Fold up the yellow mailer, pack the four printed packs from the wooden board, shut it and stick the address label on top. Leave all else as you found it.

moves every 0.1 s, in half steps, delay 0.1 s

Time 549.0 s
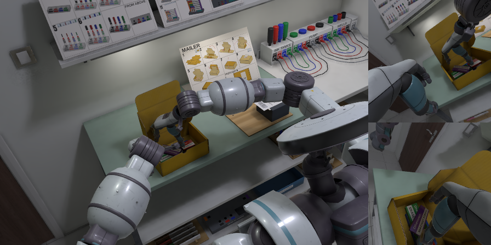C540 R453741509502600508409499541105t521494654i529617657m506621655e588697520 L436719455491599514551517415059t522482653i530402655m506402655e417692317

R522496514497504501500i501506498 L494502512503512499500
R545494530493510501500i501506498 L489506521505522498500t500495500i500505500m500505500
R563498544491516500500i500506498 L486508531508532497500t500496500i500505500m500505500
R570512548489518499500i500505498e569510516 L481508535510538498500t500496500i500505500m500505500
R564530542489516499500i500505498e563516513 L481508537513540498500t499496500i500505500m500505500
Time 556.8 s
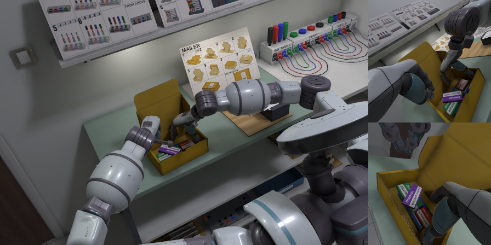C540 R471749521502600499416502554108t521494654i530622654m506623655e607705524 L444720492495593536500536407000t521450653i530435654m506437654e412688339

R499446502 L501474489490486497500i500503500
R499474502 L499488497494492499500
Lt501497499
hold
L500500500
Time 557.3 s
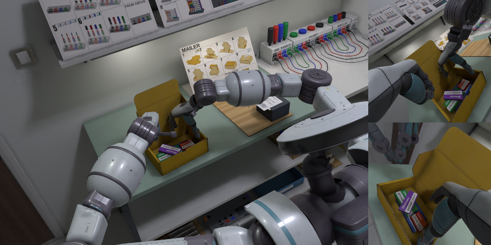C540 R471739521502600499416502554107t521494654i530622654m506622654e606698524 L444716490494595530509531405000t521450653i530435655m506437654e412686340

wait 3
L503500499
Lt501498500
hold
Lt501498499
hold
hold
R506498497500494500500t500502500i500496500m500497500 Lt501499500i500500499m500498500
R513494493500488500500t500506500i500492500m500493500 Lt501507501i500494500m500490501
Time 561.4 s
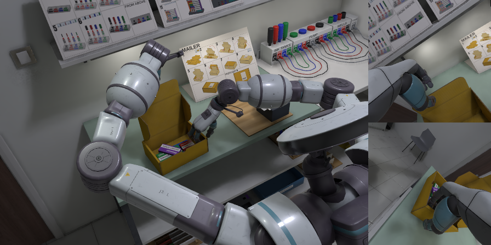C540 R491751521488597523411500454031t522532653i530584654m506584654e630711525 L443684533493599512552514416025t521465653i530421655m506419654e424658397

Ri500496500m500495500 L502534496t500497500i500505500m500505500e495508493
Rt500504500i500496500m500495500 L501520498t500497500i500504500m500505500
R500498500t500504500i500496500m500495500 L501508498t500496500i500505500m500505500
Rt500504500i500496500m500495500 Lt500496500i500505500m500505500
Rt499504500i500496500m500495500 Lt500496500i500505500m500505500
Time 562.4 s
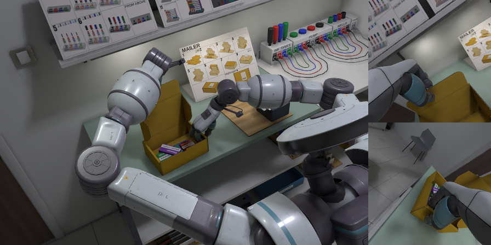C540 R490751521488597523411500454011t521543653i530573655m506576654e630711525 L444690532493599513552515416001t522456653i530434655m506434655e423661395

R500506500t500500499i500499500 L521508464524500515500t501487495i499510496m500504497
Rt501509497i500493497m500498499 L526512455529500518500t502478491i499515493m500507496
Rt502517494i499486495m500494498 L528514451533500519500t503476491i499517493m501508496e477526441
Rt503524491i499482493m500492497 L526516455534500522500i499517493m501508496e480526447
L523520460534500522500e483530455
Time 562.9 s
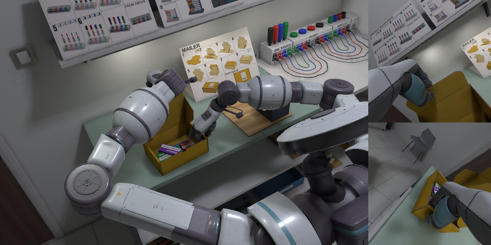C540 R491753521488597522411500454005t521547652i530571654m506574653e630712525 L449690523478591535548541422000t522453652i529435655m506435654e418665384

L518522469535500520500i500517492
L513526475535500520500m500509496
L511528479535500520500
L509530482534500522500e490544485
L506534488534500522500
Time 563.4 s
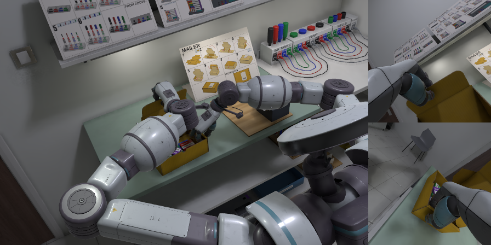C540 R491753521488597523411500454004t521547652i529571654m506573653e630712524 L453693516463571561537571440000t522452652i531434655m505434654e414674375

L505536491534500522500
L501540494535500520500
R499502502501502498500 L498544499535500520500e498558512
L494550508533500519500e500554518
L490552515531500518500e501550523
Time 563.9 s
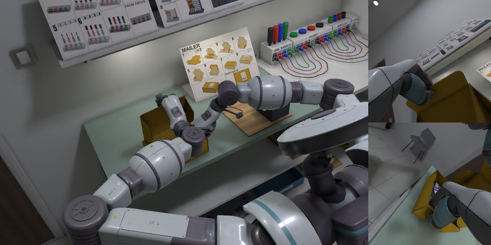C540 R491753521488597523411500454004t521547652i529571654m506573653e630712525 L455697514453542578522591465000t522451652i531434655m505434655e412687374

R499500502 L485556524527500517500e504548531
L482558529522500514500
L479552532515500510500
L482544531508500506500t502476490i498516493m501508496
L484534526505500503500
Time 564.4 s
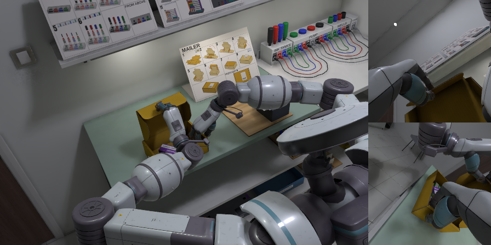C540 R490752521488597523411500454004t521547652i529571654m506573653e630712525 L451707520449519584510598484000t522453653i531435654m505434654e413698380

L488526519
L493520510498500499500
L497516505
hold
hold
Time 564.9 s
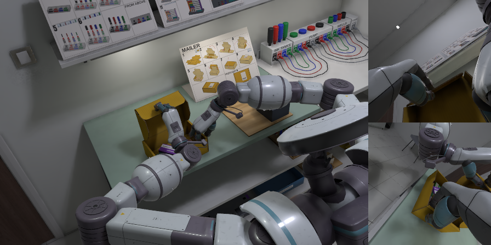C540 R491752521488597523411500454004t521547652i529571654m506573653e630712525 L449710523449515584508599487000t522453653i531434655m506433654e413701383

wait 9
R499502502
hold
hold
Rt502511496i500491497m500497498 L500510500t501487496i499508497m500505498
Rt500499500i500499500m500499500 L503506495493500496500t500501500i500501500m500501500e498488495
Ri500501500m500501500 L506498488489500494500i500499500m500499500
L509488482490500493500
Rt500500499i500501500m500501500 L510480481489500492500t500500499i500500499m500499499
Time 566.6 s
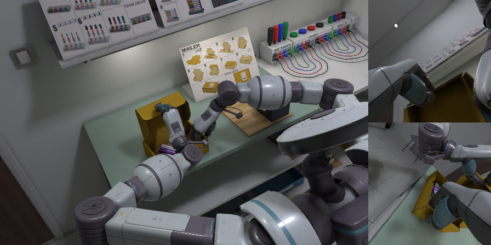C540 R490753521488597523411500454008t521545653i530572655m506574654e630712525 L451709521449519584510598483004t522456653i531432655m505432655e413699382

R497500501t500499500i500501500m500501500 L512478481489500492500i500500499m500499500
R498492499t500495500i500505500m500505500 L508474484486500493500t500505500i500496500m500495500
R500482500t500488500i500510499m500509500 L507474486484500492500t500508500i500488500m500490500
R500460500t500486501i500512500m500512501e499476502 L507472486481500488500t500510501i499485500m501487500e498464483
R501442503t500488501i500511500m500511501e501466503 L509470487480500487500t499511500i499483498m500489500e497460485
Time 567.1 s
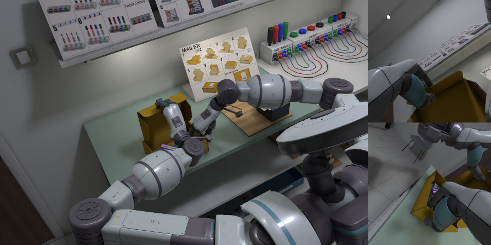C540 R490750521489597523411500454023t521537652i530580654m506582654e629711525 L453704516451532581517595473017t522461653i531424655m505424654e412695377

R511432510496498503500m500506501e508470502 L511466483478500486500t499511500i499489499m500490500e500458482
R525438522489498503500m500501500e522484500 L512466481474500484500t500511500i500492500m500491500e503458481
R545452544479498505500e538504497 L515460481471500482500t500506500i500497501e503450481
R560470563472498506500e548518494 L516458482467500481500e505444482
R557488582466498509500e539532494 L516456486465500480500
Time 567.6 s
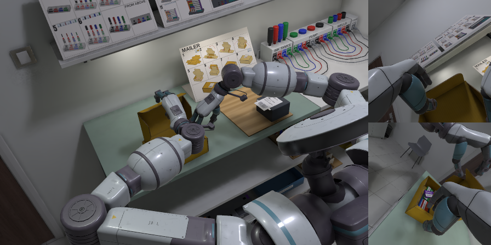C540 R496735527485598514412493453040t521528653i530589654m506589654e633706525 L456696511457555571529583453046t521475653i530409654m506409655e412684372

R540500591463498510500 L516458495464500479500
R510514598464496508500 L512460506464500479500
R480524603466494509500 L510462515465500477500
R457538599469492508500e399532499 L509466518463500476500e519440533
R447548592471492508500e380522496 L508470520464500479500e522442536
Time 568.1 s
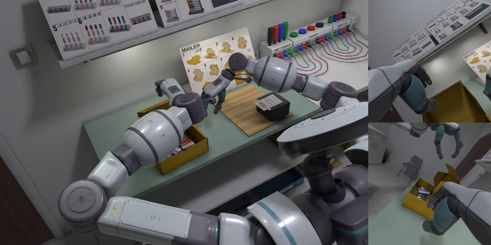C540 R501737549476596483415471455040t521528653i530589654m506589654e632715524 L460687511470581550542559431046t521475653i530409654m506409655e415670374

R443554574478492507500e373514492 L506476528467500481500
R444560559482492504500 L500488534469500482500
R436558541487494504500 L492494545470500480500
R427552523489494503500 L485502558467500481500
R416540492495496502500 L482508565465500480500
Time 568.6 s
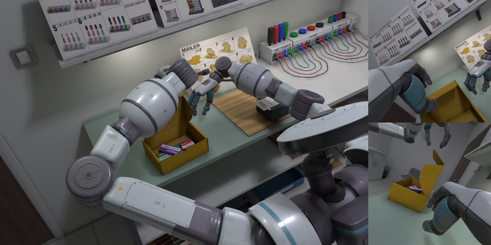C540 R486750564472589463421457456040t521528653i530589654m506589654e600719521 L461684519485596524550528418046t521475653i530409654m506409655e420660386

R408522465498498499500 L484508566465500480500e535480579
R410510448 L484506564468500479500
R413500441 L486504561470500480500
R431500450502500501500e468500488 L487506550474500484500
R450500462 L490508536482500491500
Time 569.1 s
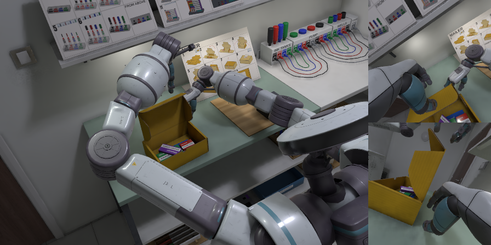C540 R465754554473588461421456456040t521528653i530589654m506589654e578719514 L458686533504600494552493415046t521475653i530409654m506409655e429656406

R474500482 L494504520491500495500
R488500489500500500500
L500498500500500500500
hold
R502502501
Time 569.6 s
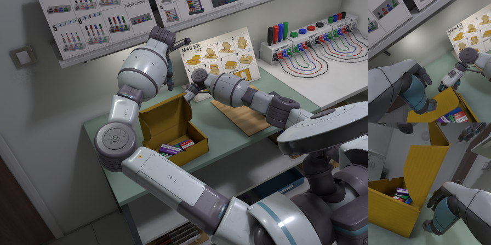C540 R460754550473588461422456456040t521528653i530589654m506589654e574719512 L457686537507599488551486415046t521475653i530409654m506409655e433656414

R502502501 L500504500
R503500499 L504518497498498499500
R502500496 L505534494496498498500
R503500495 L506552492496500498500e491516495
R504500493 L505556491496500498500e490514493
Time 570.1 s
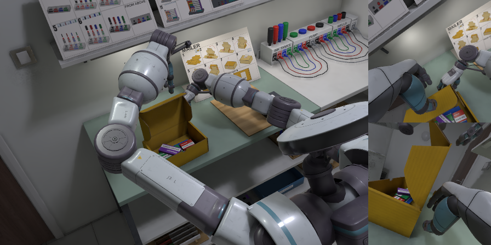C540 R460754550473588461422456456040t521528653i530589654m506589654e575719513 L458691536508599487552484416046t521475653i530409654m506409655e432658414

R504500493 L505542491e490516493
R505500494 L506526488e491510491
R506500492 L511518479
R505500494 L518520471
R503500495 L520524465
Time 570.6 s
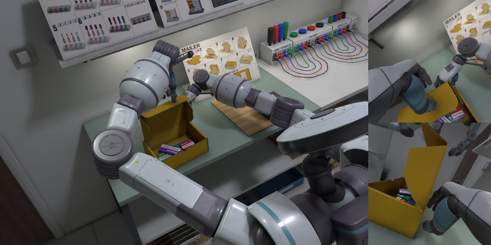C540 R461754548473588461422456456040t521528653i530589654m506589654e579721514 L460700532509599486552483416046t521475653i530409654m506409655e430661411

R502500496 L521528464502500501500
L520530465505500503500
L522532466509500505500
L519534467513500509500
L518536469519500512500e480510460
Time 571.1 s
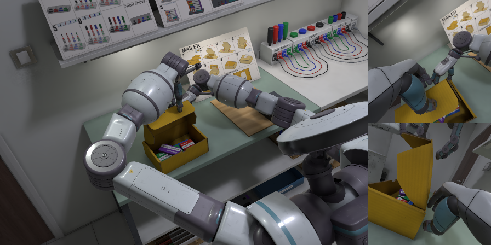C540 R462754548473588461422456456040t521528653i530589654m506589654e581722515 L465707524506599490552489416046t521475653i530409654m506409655e425664404

L518536471522500514500e479512458
L517536473526500516500e480516460
L515540476527500517500e479522462
L511542479527500517500
L510546481527500517500t500499501
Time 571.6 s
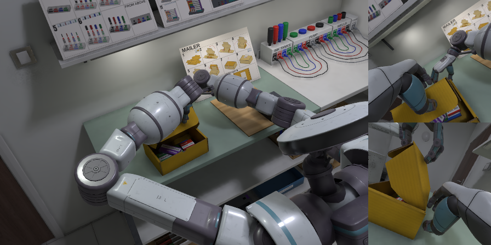C540 R462754548473588461422456456040t521528653i530589654m506589654e581722515 L469715518493599512552514416047t521476653i530409654m506409655e420668395

L509546482529500518500
L512544481529500518500
L512540481527500517500e490532488
Ri500499500 L510532485520500513500
R500502500 L505522491513500509500t500498499
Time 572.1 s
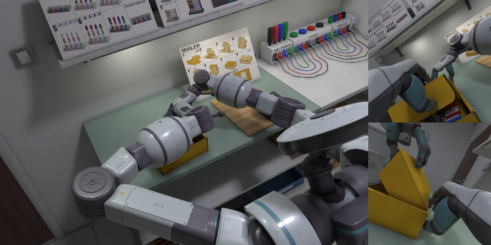C540 R462754547473588461422456456040t521528653i530589654m506589654e581722515 L471725513479591535548540422047t521476654i530408654m506408655e417676390

hold
L497506501504500502500
Rt501500500
Ri501500501
Li500501500
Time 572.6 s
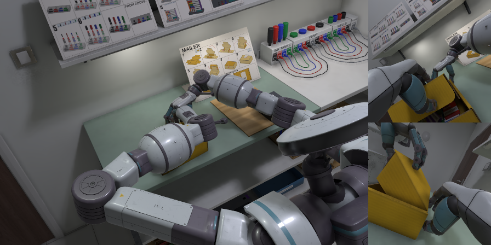C540 R462754547473588461422456456040t521528653i530588655m506589654e581722515 L472726513477589539547545424047t521475653i530408654m506408655e416678389

L499506502503500504500
L502512501506498505500m500501500
L505522496513496509500
Ri500499499 L508530493522496514500
L512536486528498519500e498540512
L513536480532498521500e502542517
